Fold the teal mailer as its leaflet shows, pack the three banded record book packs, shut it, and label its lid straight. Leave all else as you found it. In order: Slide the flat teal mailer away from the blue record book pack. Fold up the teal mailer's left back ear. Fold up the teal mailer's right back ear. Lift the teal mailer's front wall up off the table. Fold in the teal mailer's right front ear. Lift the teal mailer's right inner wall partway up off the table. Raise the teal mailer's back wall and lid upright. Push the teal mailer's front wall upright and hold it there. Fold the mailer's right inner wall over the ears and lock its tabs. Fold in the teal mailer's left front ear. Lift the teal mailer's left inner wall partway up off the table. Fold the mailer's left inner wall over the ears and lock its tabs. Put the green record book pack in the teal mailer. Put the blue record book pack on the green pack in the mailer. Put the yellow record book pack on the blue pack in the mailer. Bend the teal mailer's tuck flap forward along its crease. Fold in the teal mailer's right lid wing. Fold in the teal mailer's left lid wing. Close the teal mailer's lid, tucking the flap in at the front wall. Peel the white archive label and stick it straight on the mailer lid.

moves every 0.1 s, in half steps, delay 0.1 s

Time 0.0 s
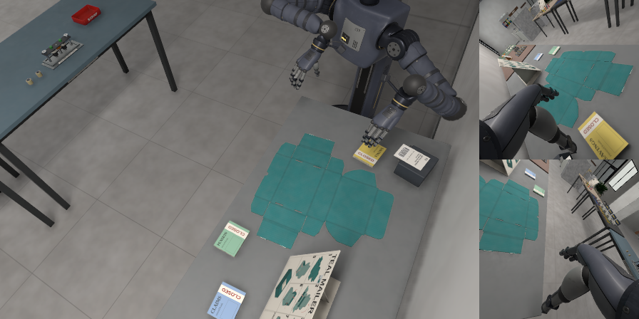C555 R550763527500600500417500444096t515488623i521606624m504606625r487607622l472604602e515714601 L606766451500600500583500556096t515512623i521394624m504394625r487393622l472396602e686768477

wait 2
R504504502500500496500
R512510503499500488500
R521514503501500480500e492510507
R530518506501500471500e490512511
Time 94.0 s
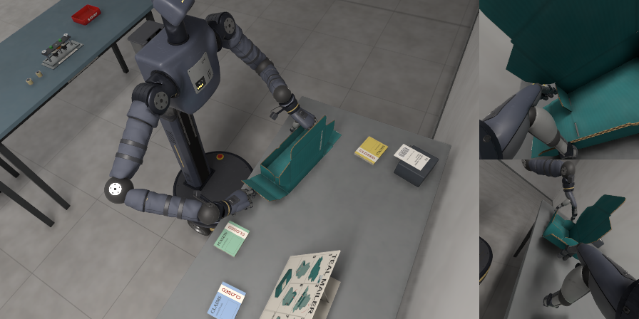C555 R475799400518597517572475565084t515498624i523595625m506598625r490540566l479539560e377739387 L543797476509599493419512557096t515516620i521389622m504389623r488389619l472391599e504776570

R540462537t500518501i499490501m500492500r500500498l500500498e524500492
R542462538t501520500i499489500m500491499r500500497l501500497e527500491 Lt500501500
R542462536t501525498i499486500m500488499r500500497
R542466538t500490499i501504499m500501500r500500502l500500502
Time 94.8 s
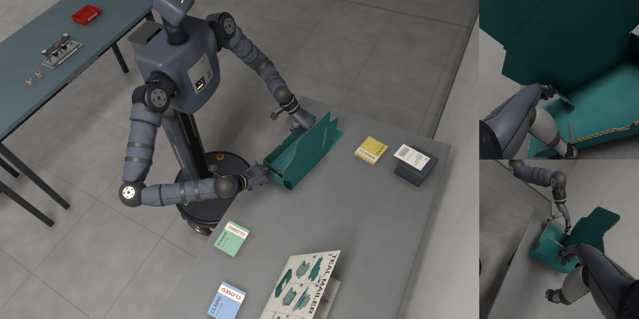C555 R491784417519597517572475565061t515508624i524587625m506581625r490540565l479539559e389743385 L544797476509599493418512557096t514518620i518387620m504389623r488389619l472391599e504776569

R552506552t500499500m500512501 Li504517505
R550518549t500503500i500497500m500504500 Li503510503
R541532540496500503500t501507500m500493499r500500499 Li501493498
R533542534495500506500t501517499i499492500m499485498r500500497l500500498 Lt501499501i500488497
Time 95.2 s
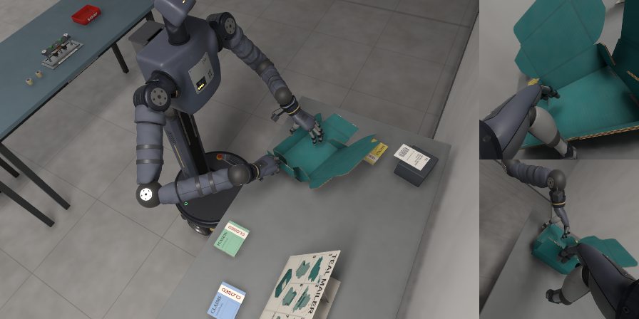C555 R502785428518597517571475565063t515508625i524585625m507589626r490540566l479539559e401749387 L543800477506600495418508557096t515518620i522402625m504389623r488389619l472391599e504776569

R526548528487500514500t502529495i499486499m499480496 Li499490497
R521552521481500520500t502532491i499482497m499481495r500500497l501500497 Lt500499500i499495498
R513540511482498518500t499490501i501501500m500505502r500500502l500500502
R506528501487494514500t498481504i501506501m501509503r500500502l500500502
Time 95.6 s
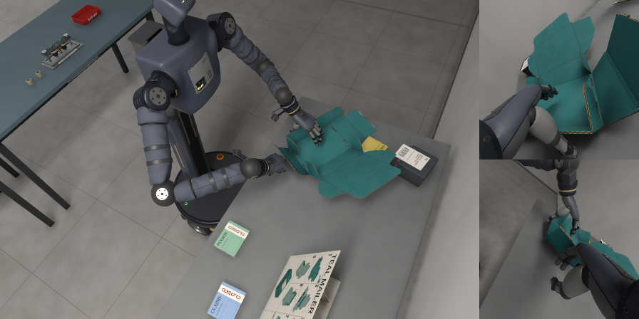C555 R508795434509599509573488567016t517537620i523570624m506566622r490540563l479539557e412754391 L543800477506600496418507557096t515518621i521390622m504389623r488389619l472391599e505776569

R498520495m501509503
R493518492500498500500t500495501i500499501m500500501r500500502l500500501
R489518490504498497500i500498500m500499500
R491516491
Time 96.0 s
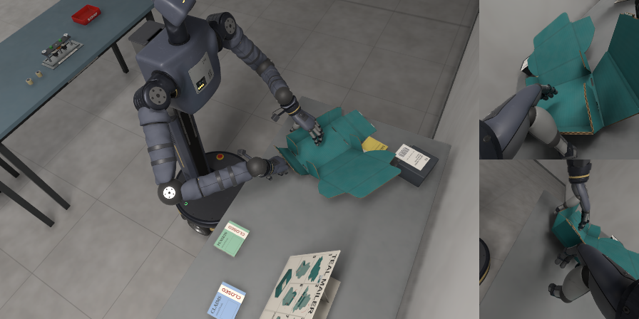C555 R508801433503600503572496570041t515519624i524576625m506575625r490540565l479539559e415755392 L543800477506600496418507557096t515517620i521390621m504389623r488389619l472391599e505776569

R494510495501500498500
hold
hold
R500500500
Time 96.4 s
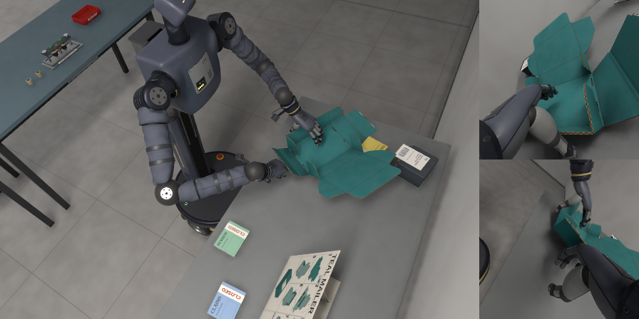C555 R507803432504600504571494570040t515519625i524574625m506574625r490540566l478539560e413755392 L543800477506600496418507557096t515517620i521390621m504389623r488389619l472391599e505776569

hold
hold
R499500502
R496500503
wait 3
R470490479 L497456505500502500500
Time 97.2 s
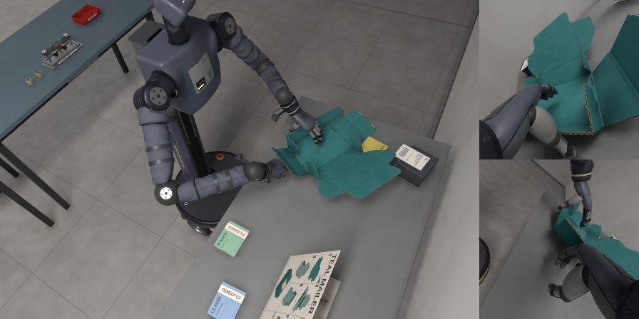C555 R506803432504600504571494570040t515519625i524574625m506574625r490540566l478539560e413755392 L543800477506600496418507557096t515517620i521390621m504389623r488389619l472391599e505776569

R445476458498498499500t500496500i500505500m500504500 L497416510500508500500
R463450457496496500500t500494500i500507500m500507500 L502422505500520500500
R498426468494492499500t500497500i500504500m500504500 L507454499502532501500
R527414473491490500500t500491500i500509500m500509500 L516474499502536501500
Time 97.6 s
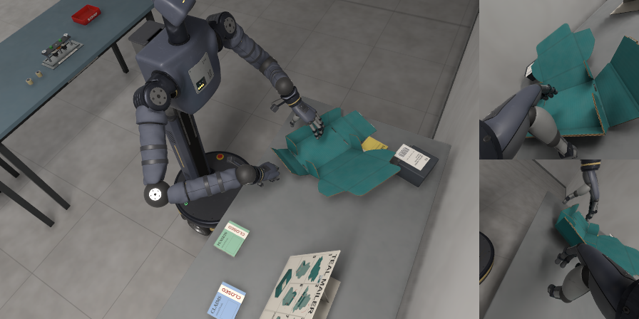C555 R499797425504600503570495571047t515516625i524578625m506578625r490540566l478539560e405750388 L543787478506600496423507563096t515517620i521390621m504389623r488389619l472391599e509773569

R535416475489490499500t500496500i500503500m500503500 L520484501502538501500
R538420472487488498500t500489500i500510500m500510500 L519486498502538501500
R542430465487486500500t500497500i500503500m500503500e558464490 L515488496502538501500
R555460456483484498500t500490500i500510500m500510500 L513490495500538500500
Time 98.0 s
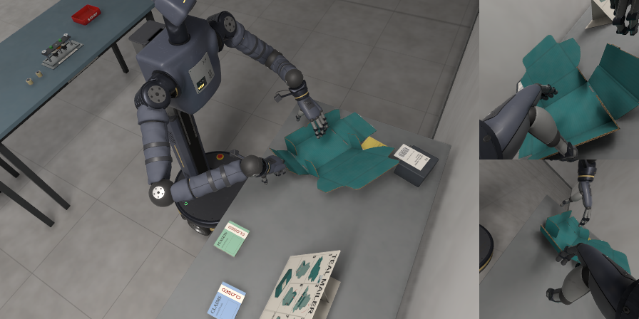C555 R506779419506600495564500577062t515509625i524585625m506585625r490540566l478539560e413744385 L547783478504600496443505582096t515517620i521390621m504389623r488389619l472391599e516767572

R561492452479482497500t500492500i500508500m500508500 L517494497500538500500
R542504469486486497500 L517496497502538501500
L517498497502538501500
L513498495500538500500
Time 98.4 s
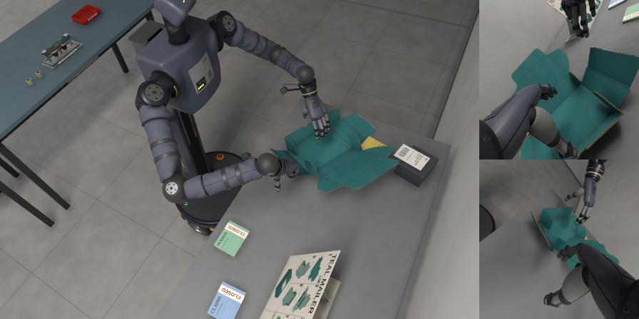C555 R517775410508598484555509583082t515498625i524596625m507596625r490540566l478539560e425739385 L550781477503600496469504595096t515517620i521390621m504389623r488389619l472391599e521761573

R497500501 L511500496501538498500
L514504498503538499500
L517510497502538501500
L518518495500538500500
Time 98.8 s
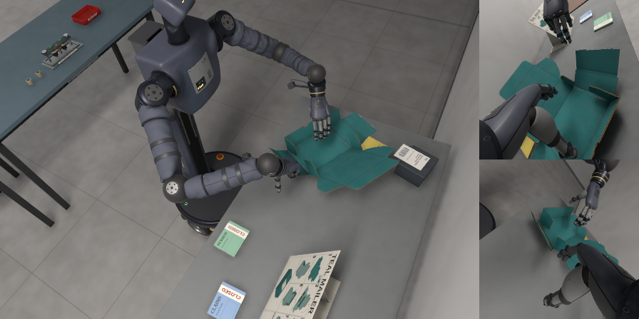C555 R517774410509598484555509583083t515498625i524596625m507596625r490540566l478539560e426739386 L553781476502600497498503600096t515517620i521390621m504389623r488389619l472391599e525758571

R498500499 L515522496500538500500
L513526495502538501500
L513532495503538499500
L515534496503538499500
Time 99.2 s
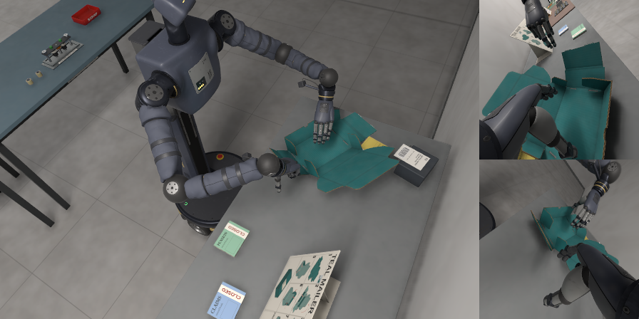C555 R517775410509598484555509583083t515498625i524596625m507596625r490540566l478539560e426739385 L556786475500600497526503596096t515517620i521390621m504389623r488389619l472391599e527756565

L517534497500538500500
L517534497500538500500
L515534496503538499500
L513532495503538499500
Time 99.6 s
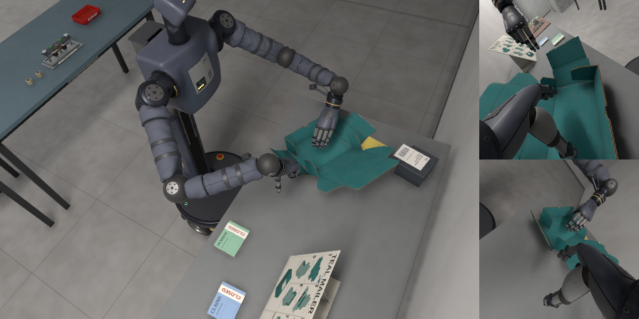C555 R517775410509598484555509583083t515498625i524596625m507596625r490540566l478539560e426739385 L560794474499600498553502585096t515517620i521390621m504389623r488389619l472391599e529754556

L515532496501538498500
L515532496501538498500
L515536496503536499500
L510544498501522498500
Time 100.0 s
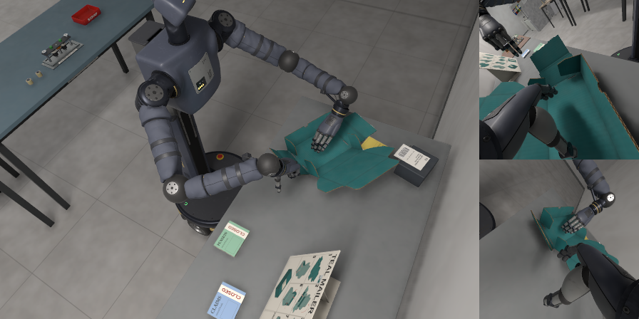C555 R517775410509598484555509583083t515498625i524596625m507596625r490540566l478539560e426739385 L563801474500600500575501567096t515517620i521390621m504389623r488389619l472391599e531750544

R500500500 L503552499500508500500
L499548502
L499534502
L499518502
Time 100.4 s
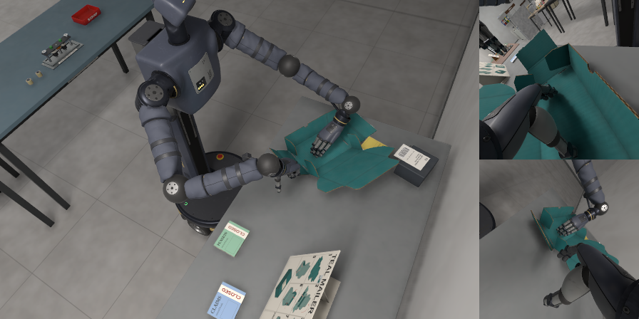C555 R517775410509598484555509583083t515498625i524596625m507596625r490540566l478539560e426739385 L564811473499600500581501558096t515517620i521390621m504389623r488389619l472391599e530748536

L499516502
L500516500
Lt501500500
hold
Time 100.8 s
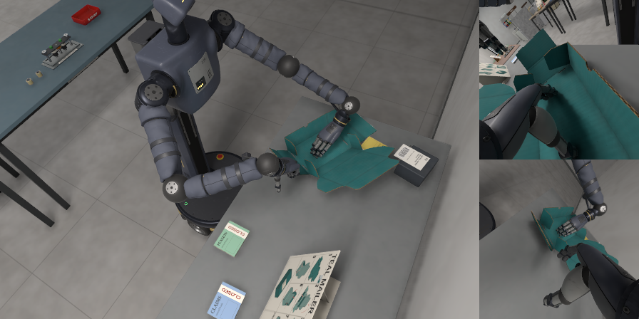C555 R517775410509598484555509583083t515498625i524596625m507596625r490540566l478539560e426739386 L564811473499600498581502558096t515518620i521390621m505388622r488389619l472391599e530748535

hold
R504502497
hold
Lm499500502
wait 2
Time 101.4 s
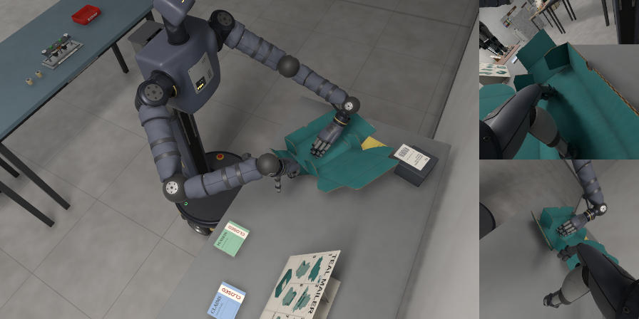C555 R517775410509598484555509583083t515498625i524596625m507596625r490540566l478539560e426739386 L564811473499600498581502558096t515518620i521390621m504389622r488389619l472391599e530748535

Rm500499500 Lt500499501
Rt500498500i497503500m499486498
Rt500494499i494507499m498461482
Rt500492499i493508499m499455464
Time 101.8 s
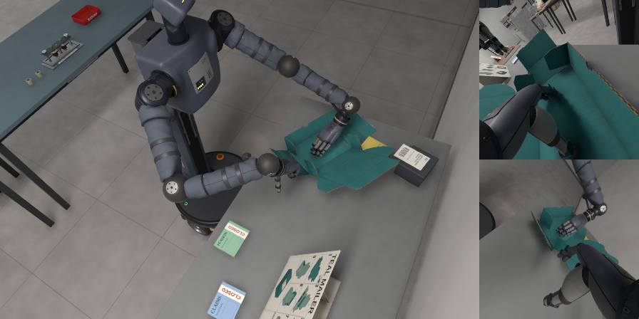C555 R517775410509598484555509583082t515497625i523597625m506592625r490540566l478539560e426739386 L564811473498600498581502558096t515518621i521390621m504389623r488389619l472391599e530748535

Rt500493499i494506499m501467459 Lt500499500
Rt500496499m501487473 Lm498500501
Rm501496488
Rm500499494
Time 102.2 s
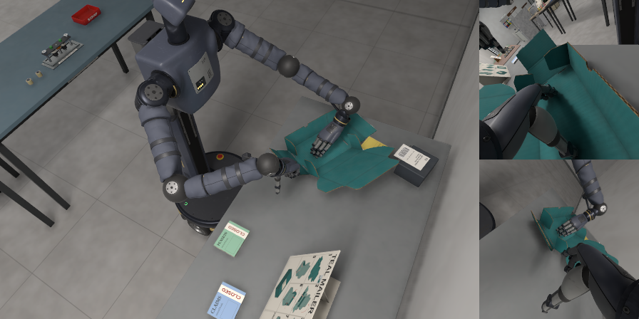C555 R517775410509598484555509583071t515489623i515605624m506544582r490540566l478539560e426739386 L564811473498600498581502558096t515517620i521390621m504389623r488389619l472391599e530748535

Rm500500495
hold
Lm499500501
hold
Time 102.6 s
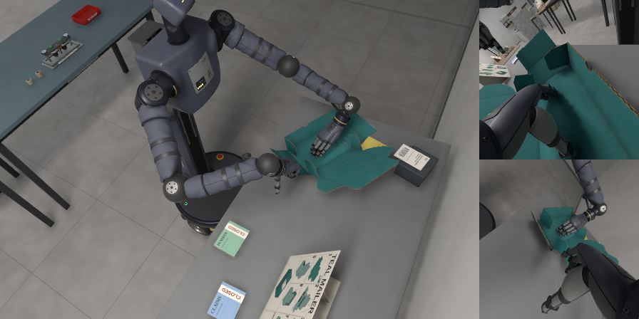C555 R517775410509598484555509583071t515488623i515604624m506544574r490540566l478539560e426739386 L564811473498600498581502558096t515517620i521390621m504389623r488389619l472391599e530748535

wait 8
L479516492504492495500
L460516485506486496500
L448516484505482498500m498498501
L450516484505484498500m499497501
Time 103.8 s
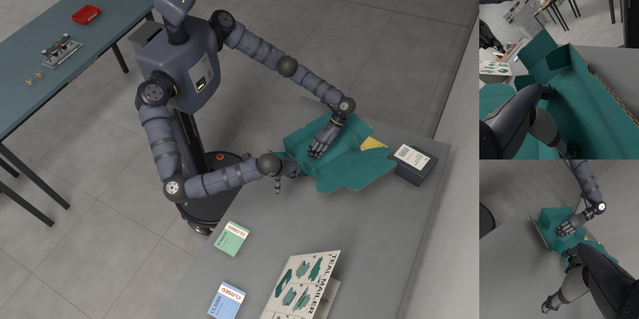C555 R517775410509598484555509583071t515488623i515604624m506544574r490540566l478539560e426739386 L559811471499600498577502563096t515517620i521390621m503390623r488389619l472391599e529752539

L467514490505490498500
Lt501499500m501497501
hold
hold
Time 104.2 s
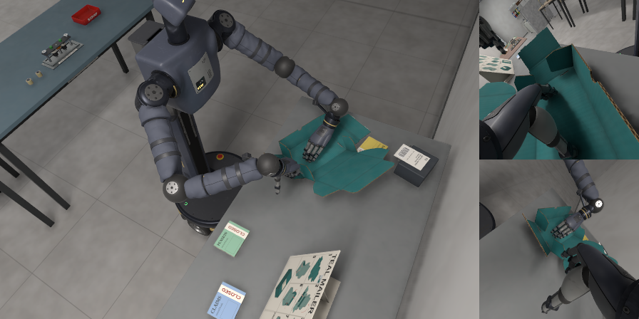C555 R517775410509598484555509583071t515488623i515604624m506544574r490540566l478539560e426739386 L554811469499600498573502568096t515517620i521390621m503386623r488389619l472391599e527756544

Lt501499500m501502501
L496514503m502503501
Lm502504501
hold
L488510505504506497500m502505501
L471502508504516497500t501499501
L457498515505518498500t500501500e498506521
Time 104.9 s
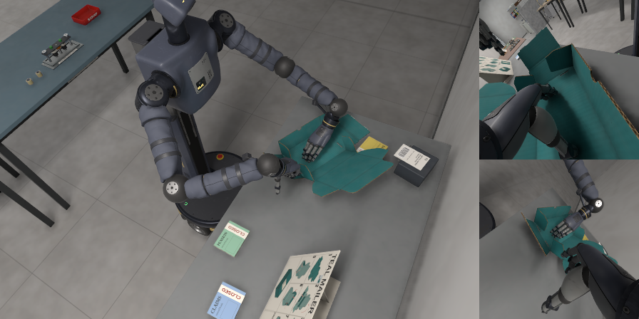C555 R517775410509598484555509583071t515488623i515604624m506544574r490540566l478539560e426739386 L553811469499600498575502566096t516517620i521390621m503387622r488389619l472391599e526757544

L449500522t500496501i500502501m501503501e495512538
L447502526503504499500t499500500i500499500m500499500
L447502526i500499500
R500500500 L446502514502498501500
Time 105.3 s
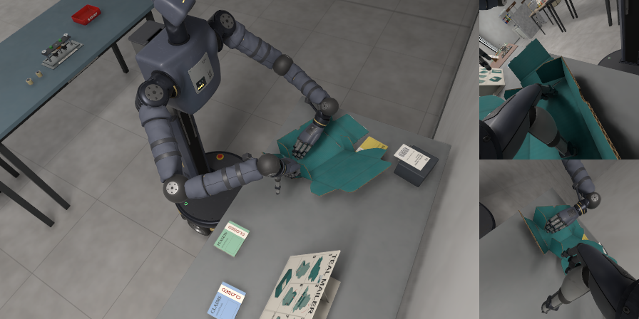C555 R517775410509598484555509583071t515488623i515604624m506544574r490540566l478539560e426739386 L542811473500600500580500560096t515516621i521389622m504389623r488389619l472391599e525759551

L448502497502496501500
L449502482500492500500
L449502473500486500500
L450500471500484500500
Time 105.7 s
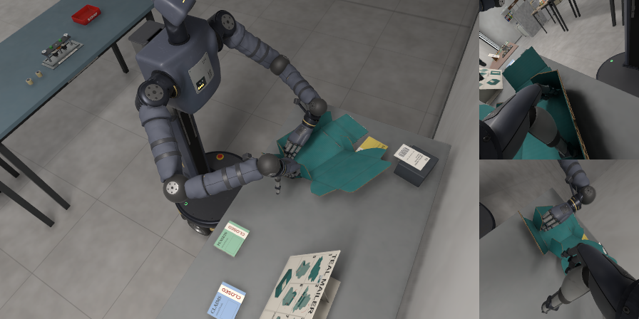C555 R517775410509598484555509583071t515488623i515604624m506544574r490540566l478539560e426739386 L531811472500600500577500564096t515517620i521389622m504389623r488389619l472391599e522763556

L452500470500484500500
L452500470500484500500
L454500471500482500500
L454500471500482500500
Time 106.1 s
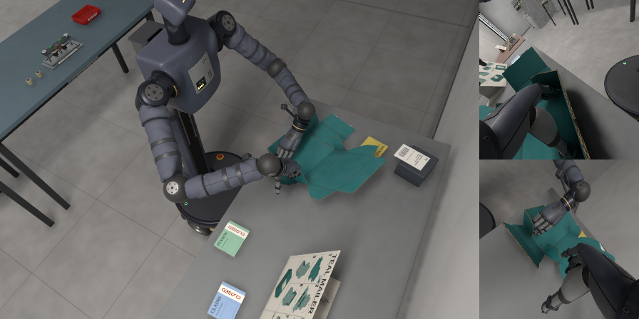C555 R517775410509598484555509583071t515488623i515604624m506544574r490540566l478539560e426739386 L521811465500600500568500573096t515517620i521389622m504389623r488389619l472391599e518767556

L452500470500484500500
L452500470500484500500
L454500471500482500500
L455500469500482500500m501500500
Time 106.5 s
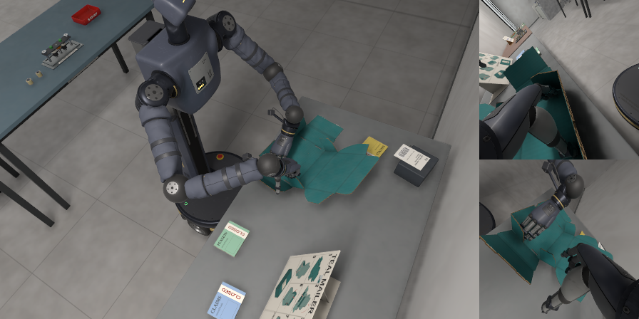C555 R517775410509598484555509583071t515488623i515604624m506544574r490540566l478539560e426739386 L511811459500600500558500582096t515517620i521389622m504389623r488389619l472391599e514771554

L455500469500484500500
L465500476500488500500
L481500489500494500500
hold
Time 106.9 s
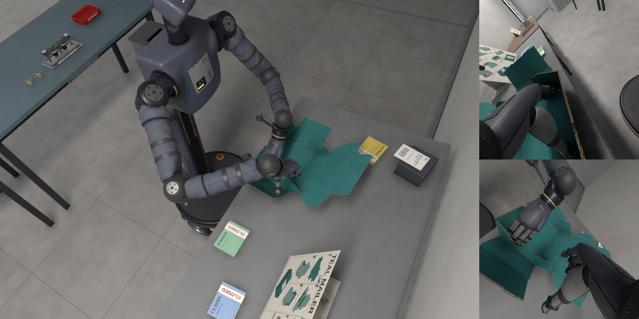C555 R517775410509598484555509583071t515488623i515604624m506544574r490540566l478539560e426739386 L503811453500600500549500587096t515517620i521389622m505389623r488389619l472391599e510774550

Lm499500500
hold
R500500500
hold
L498498504
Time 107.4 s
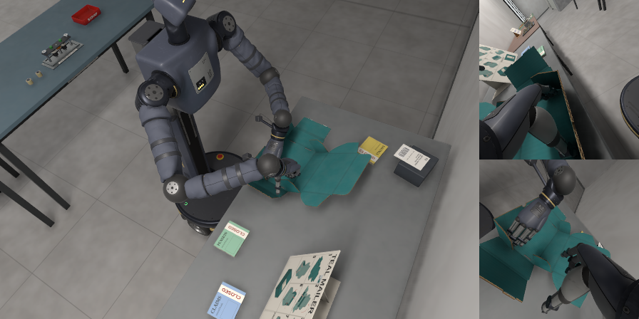C555 R517775410509598484555509583071t515488623i515604624m506544574r490540566l478539560e426739386 L503811453500600500548500588096t515517620i521389622m504389623r488389619l472391599e509774550

hold
hold
L499500502
hold
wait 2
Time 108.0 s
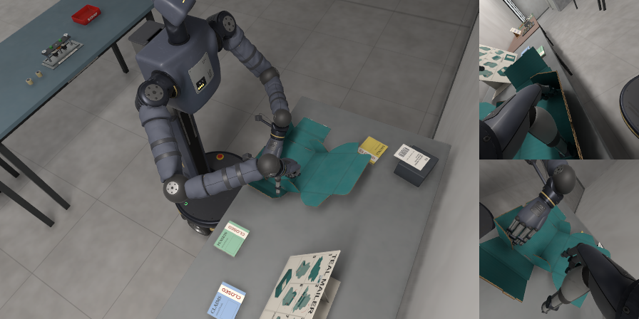C555 R517775410509598484555509583071t515488623i515604624m506544574r490540566l478539560e426739386 L502810453500600500548500587096t515517620i521389622m504389623r488389619l472391599e509774551

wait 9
R510538503500504500500t500505501i500498500 L527498509500504500500
R522578506500508500500t500514501i500490501 L555498516500510500500
R527596509499510502500t500515499i500488501 L569498518500510500500
R525586508500510500500t500513495i500490499 L569498518500508500500
